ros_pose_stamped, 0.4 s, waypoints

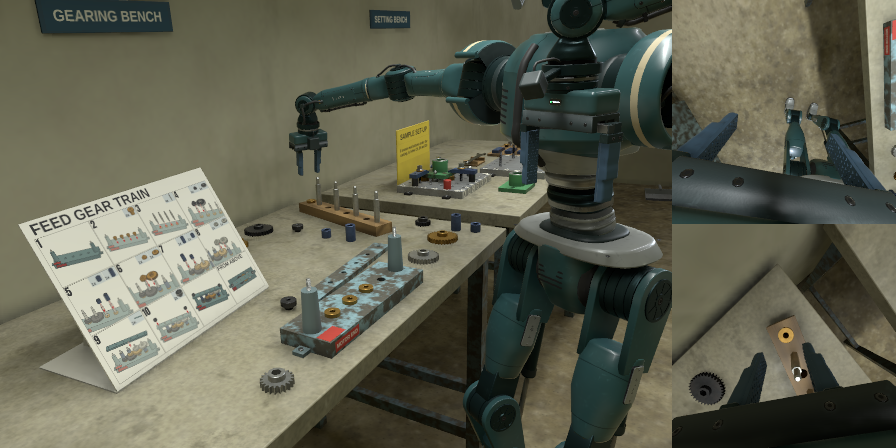R 243 -801 138, 0 -14 -99, -100 -3 0, 46. L 324 261 307, 0 0 -100, 0 -100 0, 110. Base. Camera 892 765 492, -40 -86 -30, -90 44 -6
right_pose: {position: {x: 0.2427, y: -0.8015, z: 0.1377}, orientation: {x: 0.717, y: -0.693, z: 0.051, w: 0.052}}
right_gripper: {position: 0.0458}
left_pose: {position: {x: 0.3243, y: 0.2613, z: 0.3071}, orientation: {x: 1.000, y: 0.000, z: 0.000, w: 0.001}}
left_gripper: {position: 0.1100}
base: {forward: 0.0000, left: 0.0000, turn_left: 0.000}

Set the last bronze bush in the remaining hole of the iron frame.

right_pose: {position: {x: 0.2418, y: -0.8090, z: 0.0461}, orientation: {x: 0.714, y: -0.696, z: 0.056, w: 0.058}}
left_pose: {position: {x: 0.3243, y: 0.2612, z: 0.3071}, orientation: {x: 1.000, y: 0.000, z: 0.000, w: 0.000}}
base: {forward: -0.0001, left: 0.0000, turn_left: 0.000}
